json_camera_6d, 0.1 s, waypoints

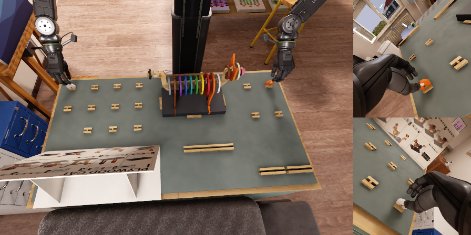R -453 -158 794, 0 54 84, 9 84 -54, 15, tips 13 26 104, 20 53 105, 6 53 105, -9 34 55, -18 33 50. L 419 -175 816, -1 55 83, -6 -83 55, 15, tips 13 -26 104, 20 -53 106, 5 -53 105, -9 -34 55, -18 -33 50. Base. Camera 710, 1 -46 -89
{"right": {"position": [-0.453, -0.158, 0.794], "rotation": [0.996, -0.075, 0.049, 0.090, 0.836, -0.542], "gripper": 0.015, "thumb": [0.013, 0.026, 0.104], "index": [0.020, 0.053, 0.105], "middle": [0.006, 0.053, 0.105], "ring": [-0.009, 0.034, 0.055], "little": [-0.018, 0.033, 0.050]}, "left": {"position": [0.419, -0.175, 0.816], "rotation": [-0.998, 0.046, -0.040, -0.061, -0.834, 0.549], "gripper": 0.015, "thumb": [0.013, -0.026, 0.104], "index": [0.020, -0.053, 0.106], "middle": [0.005, -0.053, 0.105], "ring": [-0.009, -0.034, 0.055], "little": [-0.018, -0.033, 0.050]}, "base": [0.000, 0.000, 0.000]}

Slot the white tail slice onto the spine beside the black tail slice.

{"right": {"position": [-0.459, -0.157, 0.798], "rotation": [0.997, -0.057, 0.045, 0.072, 0.834, -0.547], "gripper": 0.014, "thumb": [0.013, 0.026, 0.104], "index": [0.020, 0.053, 0.105], "middle": [0.005, 0.052, 0.105], "ring": [-0.009, 0.034, 0.055], "little": [-0.018, 0.033, 0.050]}, "left": {"position": [0.420, -0.174, 0.816], "rotation": [-0.998, 0.042, -0.037, -0.055, -0.834, 0.549], "gripper": 0.015, "thumb": [0.012, -0.025, 0.104], "index": [0.020, -0.053, 0.106], "middle": [0.005, -0.053, 0.105], "ring": [-0.009, -0.034, 0.055], "little": [-0.018, -0.033, 0.049]}, "base": [0.000, 0.000, 0.000]}
